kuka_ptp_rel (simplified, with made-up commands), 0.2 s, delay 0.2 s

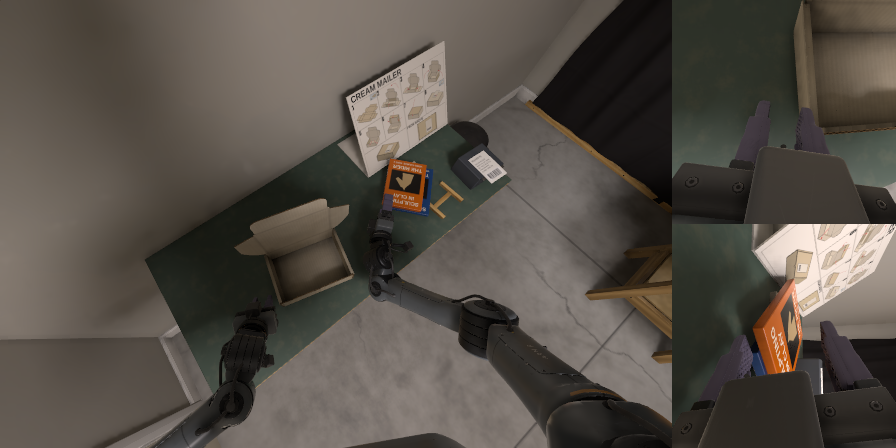R joints 24 14 -79 50 63 -32 -34, 587 -229 66, 91 -35 -23, 21 -8 97, 70. L joints -15 38 -53 122 44 -58 22, 324 181 105, 57 1 -82, 2 -100 0, 28. Torso joints 757. Base. Head -8 68. Camera 216 -8 885, 37 -5 -93, -14 -99 0

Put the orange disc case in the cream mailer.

R: PTP_REL {A1 1.03, A2 -1.19, A3 0.80, A4 -3.39, A5 -2.05, A6 1.27, A7 1.82}
